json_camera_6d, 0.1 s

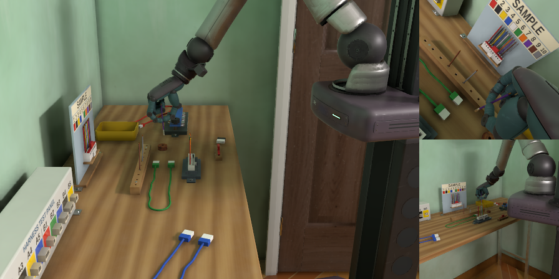R -137 -47 1350, -4 94 34, -95 7 -31, 0, tips 17 40 106, 19 52 109, 7 45 63, -10 43 56, -22 42 51. Base. Camera 548, 1 -94 -35
{"arm": {"position": [-0.137, -0.047, 1.350], "rotation": [0.312, 0.330, -0.891, -0.950, 0.072, -0.305], "gripper": 0.000, "thumb": [0.017, 0.040, 0.106], "index": [0.019, 0.052, 0.109], "middle": [0.007, 0.045, 0.063], "ring": [-0.010, 0.043, 0.056], "little": [-0.022, 0.042, 0.051]}, "base": [0.000, 0.000, 0.000]}

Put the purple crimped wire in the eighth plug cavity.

{"arm": {"position": [-0.079, -0.035, 1.322], "rotation": [0.320, 0.321, -0.891, -0.945, 0.047, -0.323], "gripper": 0.000, "thumb": [0.022, 0.063, 0.087], "index": [0.026, 0.026, 0.085], "middle": [0.007, 0.045, 0.063], "ring": [-0.010, 0.043, 0.056], "little": [-0.021, 0.042, 0.051]}, "base": [0.000, 0.000, 0.000]}
